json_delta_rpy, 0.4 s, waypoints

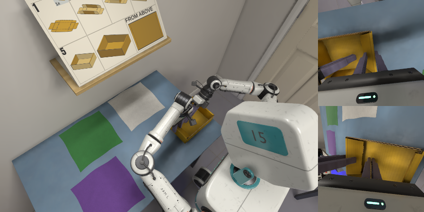R 415 -168 19, 6 65 -76, -7 -76 -65, 4. L 411 -81 52, 0 0 -100, 10 100 0, 30. Base. Camera 183 332 969, 36 -41 -84, -73 -69 2

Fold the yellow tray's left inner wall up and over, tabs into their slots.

{"right": {"position": {"x": -0.8, "y": -3.0, "z": -8.6}, "rotation": {"roll": -1.1, "pitch": 0.6, "yaw": 0.0}, "grip": 0.06}, "left": {"position": {"x": 0.5, "y": 3.6, "z": -12.0}, "rotation": {"roll": 0.3, "pitch": 0.1, "yaw": 0.0}, "grip": 0.17}, "base": {"forward": -0.2, "left": 0.0, "turn_left": 0.0}}
